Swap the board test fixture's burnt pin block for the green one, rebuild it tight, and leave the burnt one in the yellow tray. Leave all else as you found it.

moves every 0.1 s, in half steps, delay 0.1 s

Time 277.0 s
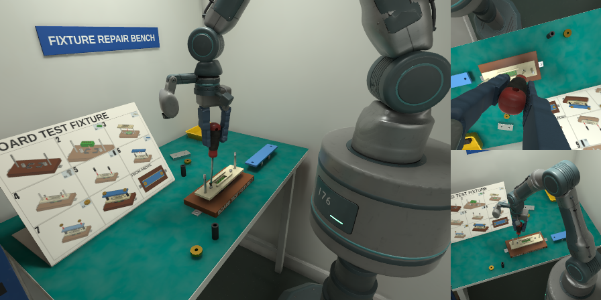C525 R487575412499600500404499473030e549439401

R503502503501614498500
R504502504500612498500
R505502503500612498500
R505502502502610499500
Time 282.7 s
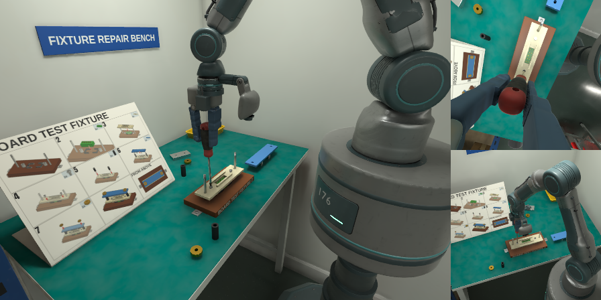C525 R490575412501600501574500433030e550438400

R498502496499612501500
R497502498499614502500
R496502499499614502500
R496502500500614502500
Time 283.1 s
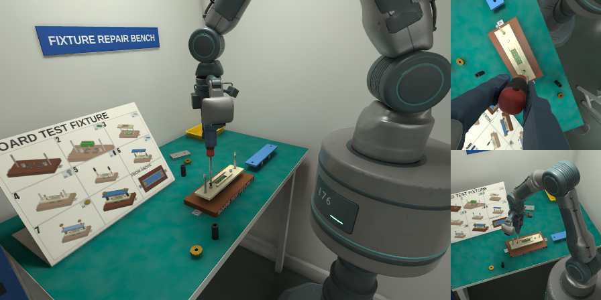C525 R489575411501600500503500400030e549439400

R496502500500614502500
R497502503500614500500
R497502504498612501500
R499502506500612503500
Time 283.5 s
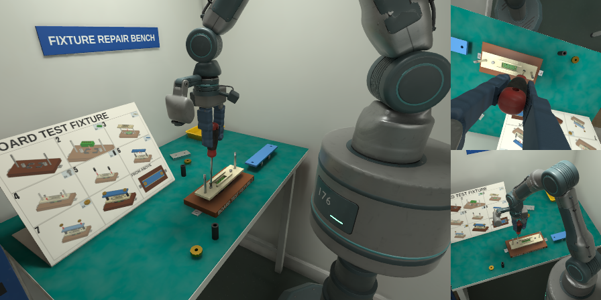C525 R487575411501600499429500430030e548439401

R502502504502614501500
R502502505502614501500
R503502505500614500500
R504502506500614500500
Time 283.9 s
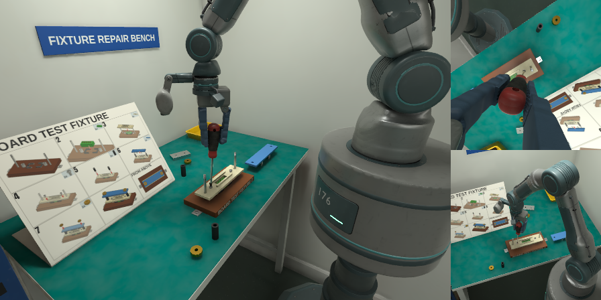C525 R487575412500600499400500503030e548439401

R505502505500612500500
R505502502502608499500
R505502501502592499500
R506502500501568499500
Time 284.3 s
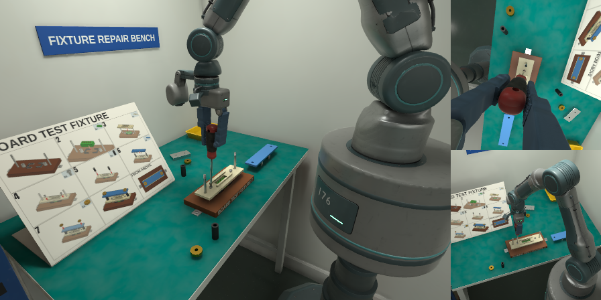C525 R487576413500600500432500573030e549439402

R504502501500536500500
hold
R504502498500502500500
hold
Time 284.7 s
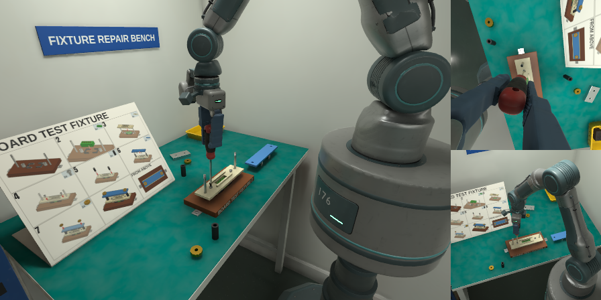C525 R487576414500600500450500586030e549439402

R504500498
R503492499
R504486498500496500500
R502486497500478500500
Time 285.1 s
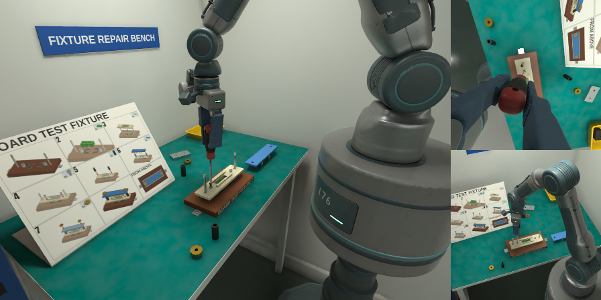C525 R487575414500600500450500586030e549439401

R501492494500454500500
R500494493500424500500
R501496493502402501500
R502496493501390501500
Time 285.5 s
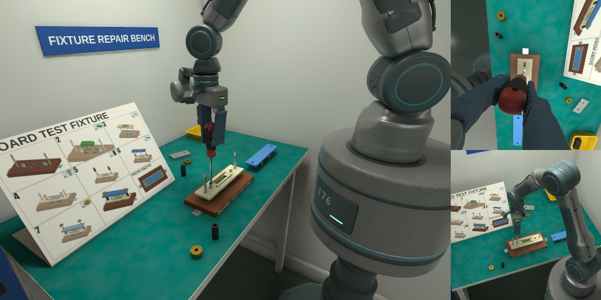C525 R487574413500600500419500559030e550438401

R505496492500388500500
R506494494500390500500
R507494495500390502500
R508496495500388502500
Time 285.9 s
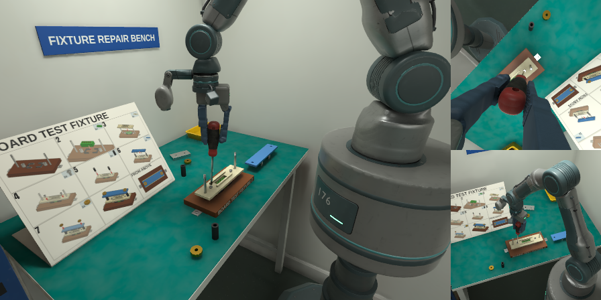C525 R487573412500600500401500483030e550438400

R507496496500388500500
R506496496500388500500
R508496499500388500500
R508496501500388500500
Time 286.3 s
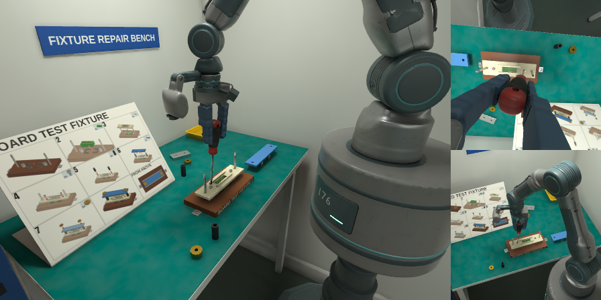C525 R488573411500600500445500416030e551437400

R508496503502388499500
R507496502502388499500
R508496501502388500500
R506496503500388500500
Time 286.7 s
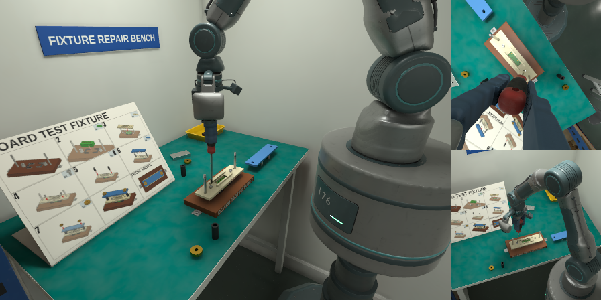C525 R490573411500600500523500403030e552437400

R505496504500388500500
R504496505502388501500
R503496506501388501500
R502496503501388502500
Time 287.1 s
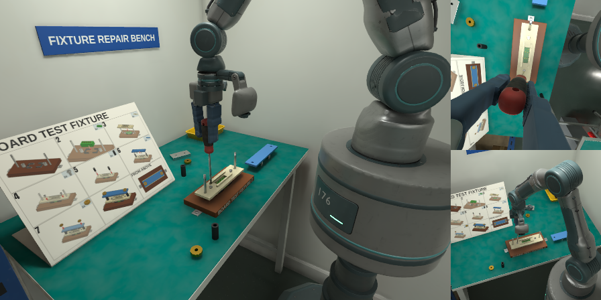C525 R490573413500600500587500450030e552437401

R500496504500388500500
R499496504502388502500
R500496504502392502500
R502496500502412500500
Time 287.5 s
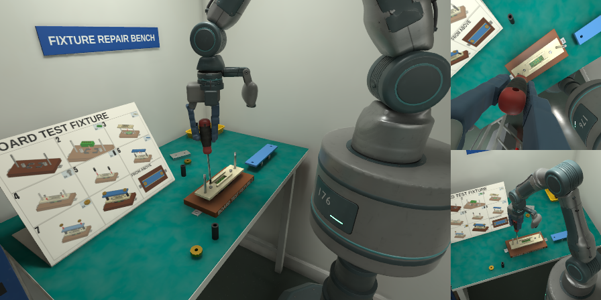C525 R490573414500600500596500529030e552437401

R502496501500436500500
R501496498500464500500
hold
hold
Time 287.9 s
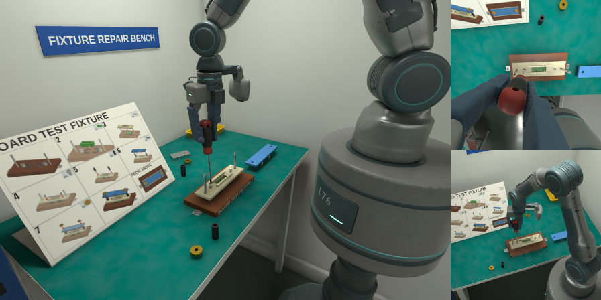C525 R489572414501600500577500564030e552437401

hold
R501504498
R500512500
R501516498500498500500
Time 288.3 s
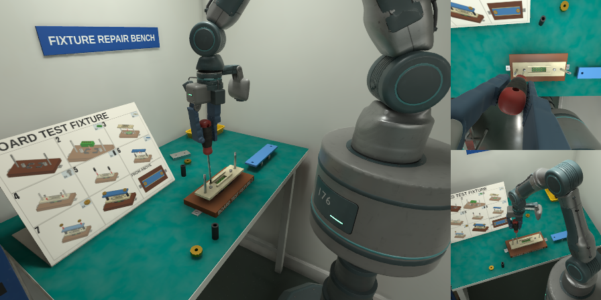C525 R489573414500600500577500564030e551438401

R503514500499502502500
R504506498500522503500
R505502497500548500500
R506502495500576500500
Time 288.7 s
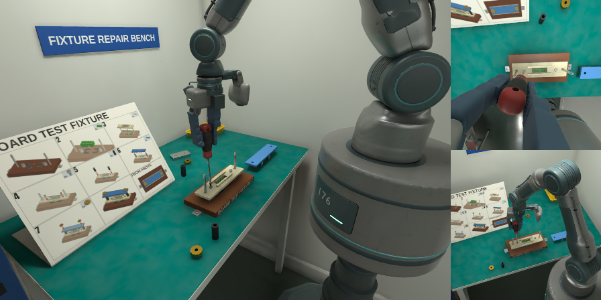C525 R489576414500600500583500556030e550438402

R507502495500600500500
R507502494500612500500
R505502495498614500500
R504502494498612500500
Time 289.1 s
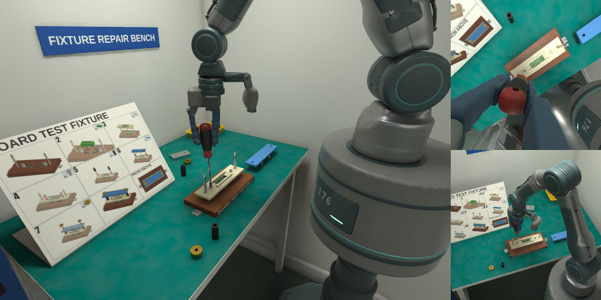C525 R490576413500600500599500488030e550438401

R503502493500612500500
R501502493500612500500
R498502494500614500500
R498502496499614501500
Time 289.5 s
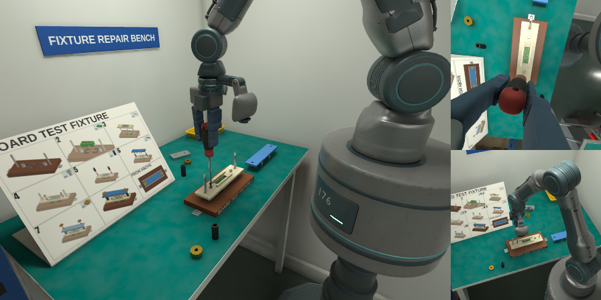C525 R490576412500600500560500420030e550438400

R497502498499614502500
R496502499499614502500
R496502500500612500500
R496502502500612500500
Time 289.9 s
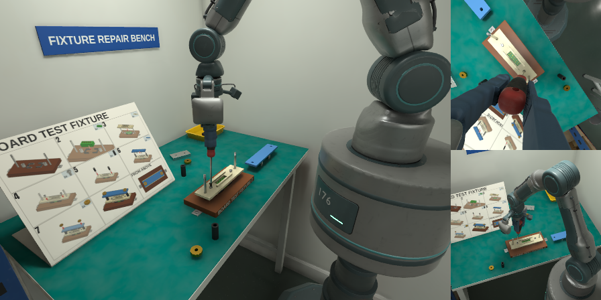C525 R489576411500600500482500402030e549439400

R499502504501614502500
R500502504501614502500
R499502506503614500500
R501502506501614498500
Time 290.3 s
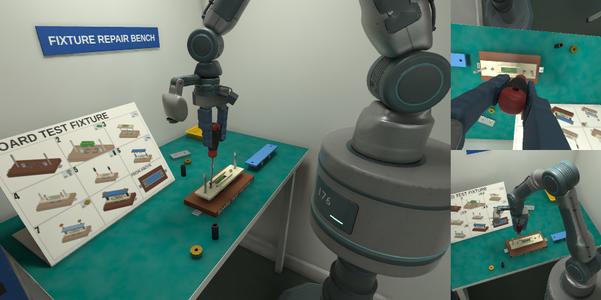C525 R488576412500600499416499445030e549439401

R504502506503612499500
R507502506502612499500
R508502505502614498500
R509502505502614498500
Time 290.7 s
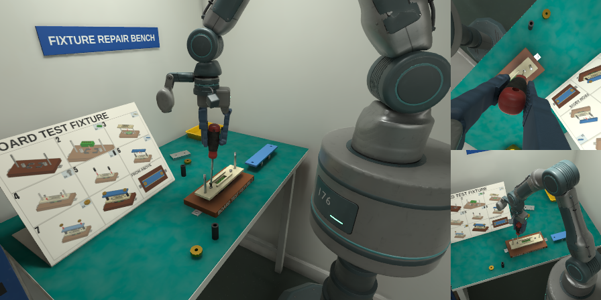C525 R487576413499600499403500523030e549439402

R508502504501610497500
R508502502501590497500
R507502499502566496500
R506502499501536496500
